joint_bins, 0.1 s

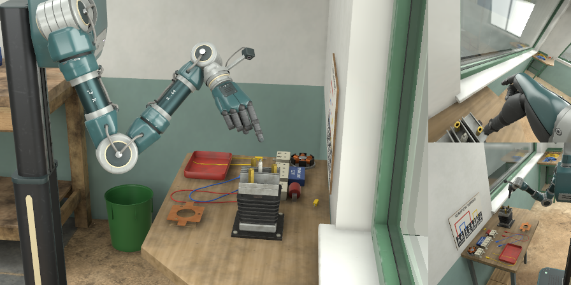R joints 18 12 -20 121 -34 -112 77, 514 -209 292, 37 -7 -93, 29 -94 18, 72, tips 15 -12 123, 15 105 124, 6 43 74, -10 40 66, -21 39 60. Torso joints 876. Base. Camera 474 -1678 829, -3 93 -36, 100 4 0

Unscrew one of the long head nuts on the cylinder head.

126 129 125 126 132 126 129 190 128 128 128 128 128 128 128 128 128 128 128 128 128 128 128 128 128 128 128
